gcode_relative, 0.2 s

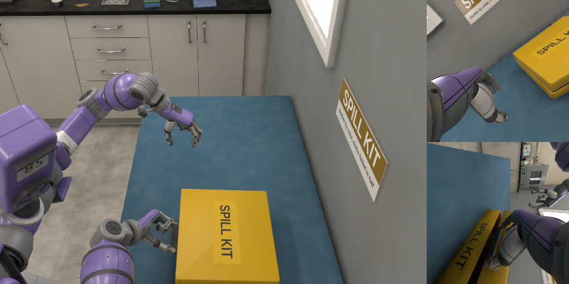R 486 42 895, 79 1 -61, -1 100 0, 51, tips 16 2 124, 15 91 125, 6 45 62, -10 43 56. L 500 335 1003, 0 0 -100, -100 0 0, 56, tips 15 -11 124, 23 -82 126, 6 -83 125, -10 -40 66. Base. Camera 595 -724 1838, 0 78 -62, 100 -1 0

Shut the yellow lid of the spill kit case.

T1 G91 G1 X-2.1 Y0.1 Z-1.4 A0.0 B0.0 C0.0 S35.5
T1 M100 (index) -0.2 -1.1 -0.3
T2 G91 G1 X0.0 Y0.0 Z0.0 A0.0 B0.0 C0.0 S56.0
